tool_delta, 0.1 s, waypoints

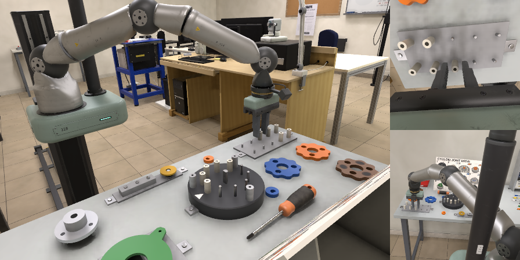R 189 354 764, 0 100 1, -81 0 -59, 26. Base. Camera 389, -2 40 92, 100 6 0

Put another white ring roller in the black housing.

R500500499500500500474 B501500500
